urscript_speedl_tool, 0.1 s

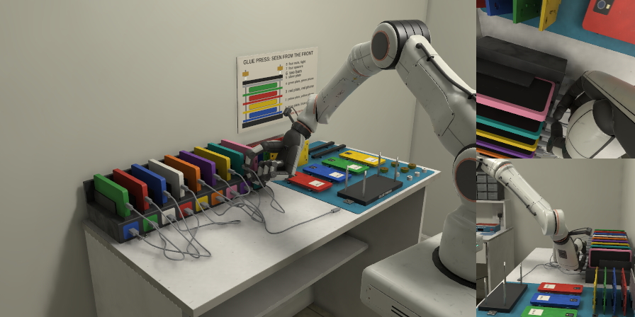R 11 480 1246, -93 11 -36, 12 99 -2, 0, tips 21 54 154, 26 80 156, 10 64 90, -14 61 80, -31 59 73. Base. Camera 572, -1 34 94, 100 2 0

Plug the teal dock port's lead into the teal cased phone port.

speedl(in_tool([0.000, 0.000, 0.000, 0.00, 0.00, 0.00]), a=5)
rq_move(254)
set_thumb([0.013, 0.000, -0.009])
set_index([0.000, 0.000, 0.000])
set_middle([0.000, 0.000, -0.009])
set_ring([0.000, 0.000, 0.000])
set_little([0.000, 0.000, 0.000])
set_base([0.000, 0.000, 0.00])
